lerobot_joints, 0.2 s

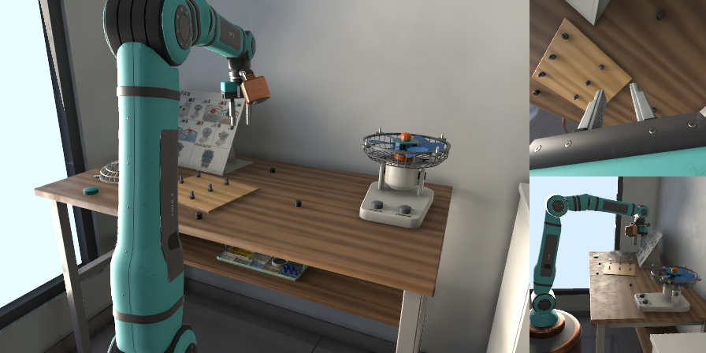R joints 4 5 93 0 82 149, 710 -42 212, -1 -1 -100, 46 -89 0, 39. Base. Camera -497 -293 441, 94 14 -32, 14 -99 0
{"j1.pos": 3.5, "j2.pos": 5.2, "j3.pos": 92.6, "j4.pos": -0.4, "j5.pos": 82.3, "j6.pos": 149.2, "grip.pos": 35, "forward.pos": 0.0, "left.pos": 0.0, "turn_left.pos": 0.0}

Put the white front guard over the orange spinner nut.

{"j1.pos": -4.0, "j2.pos": 6.4, "j3.pos": 92.0, "j4.pos": 0.2, "j5.pos": 81.4, "j6.pos": 151.2, "grip.pos": 35, "forward.pos": 0.1, "left.pos": 0.1, "turn_left.pos": 0.0}
